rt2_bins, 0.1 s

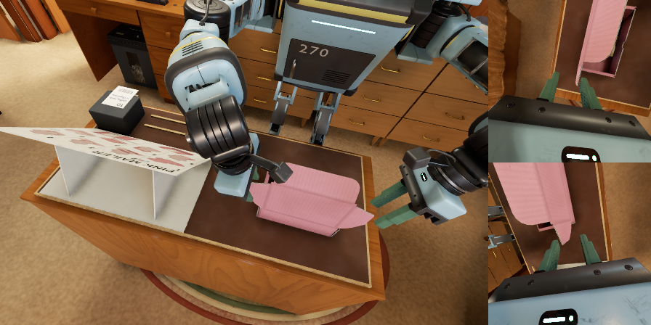R 642 -134 199, -19 26 -95, 98 -1 -20, 40. L 632 130 213, 16 -35 -92, -98 1 -18, 40. Base. Camera 894 -115 625, -58 -9 -81, -25 97 7

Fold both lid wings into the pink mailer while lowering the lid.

0 128 128 128 129 130 129 162 130 129 126 131 146 128 162 128 128 128
